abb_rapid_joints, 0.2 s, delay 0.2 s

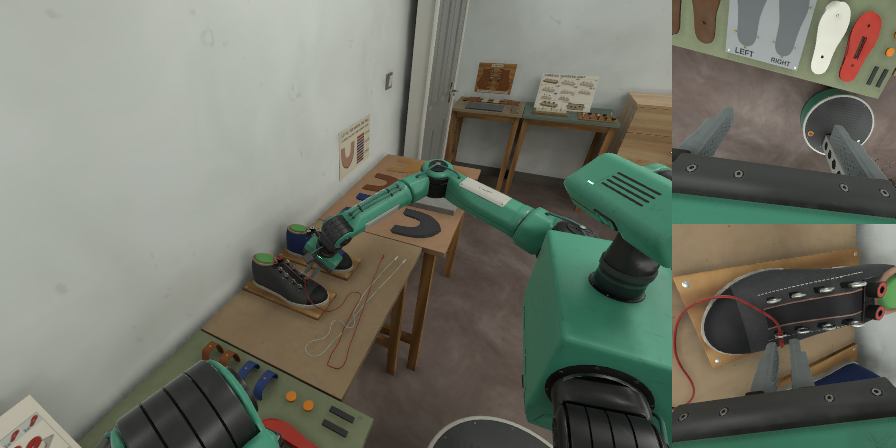R joints 99 28 -106 88 73 -66 -20, 739 -127 96, 47 -1 -88, 88 -6 47, 13. L joints 165 70 -139 95 113 -112 18, 456 533 367, 0 0 -100, 0 -100 0, 110. Torso joints 534. Base. Camera 314 599 817, 35 -76 -54, -91 -41 -2
T_ROB_R: MoveAbsJ [99.5,28.3,-105.8,88.1,72.6,-66.3,-20.5], vmax, fine, tool0;
T_ROB_R: g_MoveTo 13.5;
T_ROB_L: MoveAbsJ [165.0,70.3,-139.1,94.5,112.6,-111.8,18.5], vmax, fine, tool0;
T_ROB_L: g_MoveTo 110.0;
Set_torso [534.5];
Set_base [0.0,0.0,0.0];

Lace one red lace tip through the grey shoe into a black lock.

T_ROB_R: MoveAbsJ [95.6,34.0,-102.1,89.6,74.4,-56.9,-24.4], vmax, fine, tool0;
Set_base [0.0,-0.2,0.0];
